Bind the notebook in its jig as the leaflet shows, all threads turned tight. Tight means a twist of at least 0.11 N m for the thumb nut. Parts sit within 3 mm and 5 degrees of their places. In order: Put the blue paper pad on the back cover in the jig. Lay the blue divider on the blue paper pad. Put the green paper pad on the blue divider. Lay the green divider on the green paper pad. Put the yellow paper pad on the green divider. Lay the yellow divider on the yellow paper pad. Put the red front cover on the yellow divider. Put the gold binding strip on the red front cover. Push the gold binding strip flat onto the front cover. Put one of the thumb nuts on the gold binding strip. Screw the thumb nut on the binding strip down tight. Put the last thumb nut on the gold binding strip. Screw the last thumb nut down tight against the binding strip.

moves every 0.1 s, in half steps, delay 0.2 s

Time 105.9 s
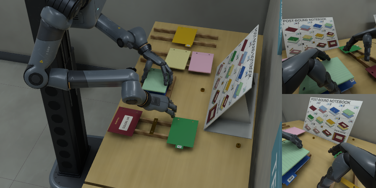C542 R508805567500588547599505491096t517488622i529604624m506606625r482606621e398749556 L508805609495583444405513529096t517512622i528405626m506393624r482394621e418750695

hold
L498502502
L498506502500502500500
L498508502
L498508502
L498508500
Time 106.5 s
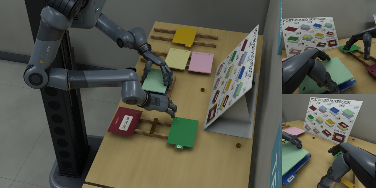C542 R508805567500588547599505491096t517488622i529604624m506606625r482606621e398749556 L507806609494583445405513530096t517512622i528405626m506393624r482394621e418750696

L500506500
L500504500
L500502500
hold
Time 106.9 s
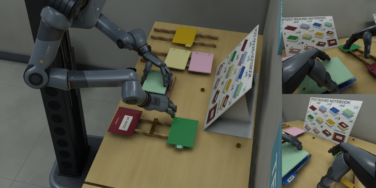C542 R508805567500588547599505491096t517488622i529604624m506606625r482606621e398749556 L507808610494583444405513530096t517512622i528405625m506393624r482394621e418750696

hold
R510498492502502498500t500498499i500504498m500502499r500502499 L500504500t498494502r500501500
R521498481502506494500 L500508500
R539498465504508490500 L500506500
R552500452506510486500r500501500 Lt499496501m500505501
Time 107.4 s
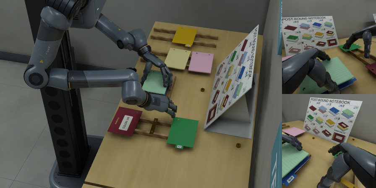C542 R510805566501588548599504490096t517487622i529604624m506607624r482607620e399749556 L507808610494583444405513530096t517512622i528405626m506393624r482394621e419750696

R562502444507512482500e542512489 Lt500499500m500502500r500501500
R564506442507512482500 L500498500t500501500i500499500m500499500r500499500
R560510446506512486500 L500486500t500501500i500498500m500498500r500498500
R552512452504510488500 L502470502t500497501i500502500m500503500r500502500
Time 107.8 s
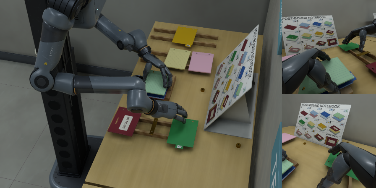C542 R520805557513585551598495483096t517486621i529604624m506608624r482609620e405751553 L507809609494583445405513530096t516512622i528405626m506393624r482394621e419750696

R539512465502506490500 L504456510502500502500t500499500i500498500m500501500r500501500
R525510477502504494500 L513448520502502502500t501500500i501493499m500499500r500499500
R512504490 L532460543504506504500m500499501r500499500
L548478566508508508500t501500500i501494498
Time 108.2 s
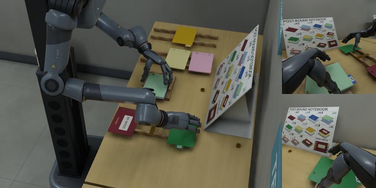C542 R533808546525581553596486476096t517486621i529604624m506608624r482609620e416752549 L508801611494583445405512530096t517512622i528403626m506394624r482394621e419749699

L557488580510510510500m500501500
L561492584510510510500t500499500
L559496580508510510500
L555500574508508508500
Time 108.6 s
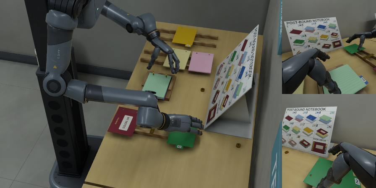C542 R533808545526581553596485475096t517486621i529604624m506608624r482609620e416753549 L516797623487586450407506535096t517513622i529398625m506393625r482393621e430749711

L550508568508506508500
R500500500 L544510562506506506500
L534510549504504504500
L523508533502502502500
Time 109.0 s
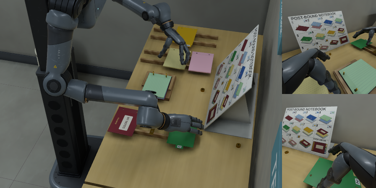C542 R533808545526581553596485475096t517486621i529604624m506608624r482609620e416753549 L530797642478588458409497542096t517512622i529399625m506393624r482393621e448742728

L511506516
hold
L500500500502500500500
hold
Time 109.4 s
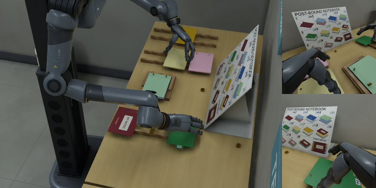C542 R534808545526581553596485475096t517486621i529604624m506608624r482609620e416753549 L534799648476588459410495543096t517512622i529399625m506393624r482393621e452740730

hold
hold
hold
L498500498
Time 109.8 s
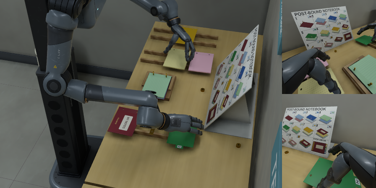C542 R534808545526581553596485475096t517486621i529604624m506608624r482609620e416753549 L534799648476588460410495543096t517512622i529399625m506393624r482393621e452740730

hold
L498500498
hold
hold
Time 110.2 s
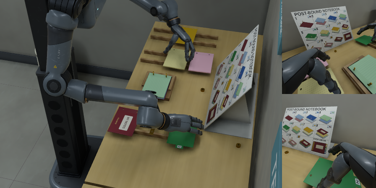C542 R534808545526581553596485475096t517486621i529604624m506608624r482609620e416753549 L534799648476588460410495543096t517512622i529399625m506393624r482393621e452740730

hold
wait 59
R500510500t500498499i500504498m500502499r500501499
R500522500498500500500
R500524502
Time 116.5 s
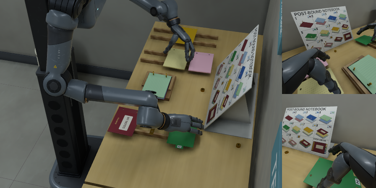C542 R534809545526581553596485475096t517485621i529606624m506609624r482609620e416753549 L534799648476588460410495543096t517512622i529398625m506393624r482393621e451740730

R500522502r500501500
R500522500
R500522500
R500520500
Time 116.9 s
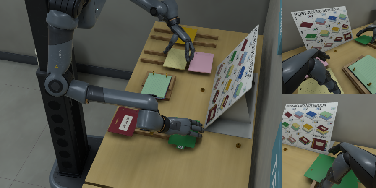C542 R534814545526581552596485475096t517483620i529606624m506610623r482610619e418753549 L534799648476588460410495543096t517512622i529397625m506393624r482393621e451740730

R500518500
R498512502498500500500
Rt498504502i500496501m500498501r500497502
R498510504t498506503i499495501m500495502r501495502
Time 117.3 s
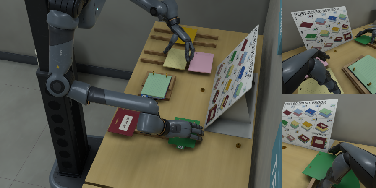C542 R534816545526582552596486475096t519483620i529605624m506610623r482610619e419753549 L534799648476588460410495543096t517512622i529397625m506393624r482393621e452740730

Rr501494501
R498510504t498503501m500496501r501493501
Rm500495500 L502500500
Rt498507502m500499500r501491501
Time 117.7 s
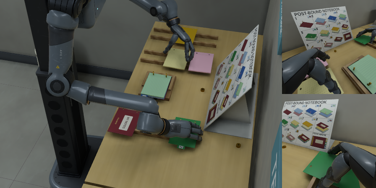C542 R534816545526582551596485475096t519483621i528599626m506606625r482607620e419753549 L534799648476588460410495543096t517512622i529397625m506393624r482393621e452740730

hold
Rm500501500
Rm500499500
R498512502
R498510502
R498504502
R498496502
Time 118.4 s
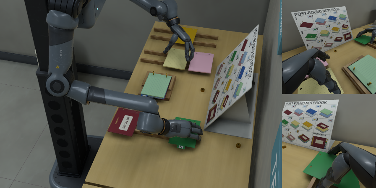C542 R534816545526582551596484476096t519484621i528598626m506605624r482604620e419753549 L534799648476588460410495543096t517512622i529397624m506393624r482393621e452740730

R498488502t498509503i500501500m500495501
R500478500t500508502i500498499m500494500r500499500
R500474500 L498500500
R498476500t501507502m500496500
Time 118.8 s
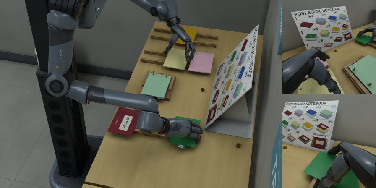C542 R534814545526582552596485476096t518486622i528598626m506604625r483601620e418753549 L534799648476588460410495543096t517512622i529397624m506393624r482393621e451740730

R498486500
Rt500505502i500501500r500498501
R502500500t499505502
hold
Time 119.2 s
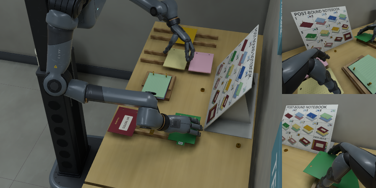C542 R533810545526582551596485475096t519487622i528596625m506604624r482602620e416753549 L534799648476588460410495543096t517512622i529397624m506393624r482393621e451740730

Ri500498500r499500500
Rt499507502r499500500
Rr499500500
Rt500507502r499499501
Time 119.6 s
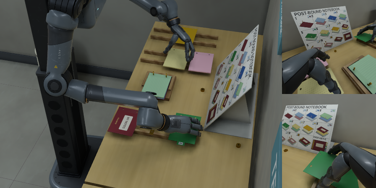C542 R534810545526582552596485475096t518486622i528597625m506605624r482602620e416753549 L534799648476588460410495543096t517512622i529396624m506393624r482393621e451740730

Rr499498501
hold
Rr499499500
hold
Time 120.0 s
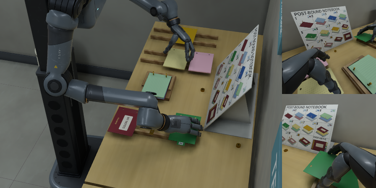C542 R534810545526582552596485475096t519487622i528596625m506605624r482603621e416753549 L534799648476588460410495543096t517512622i529396624m506393624r482393621e451740730

hold
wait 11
R500506500
R500512500
R500516500
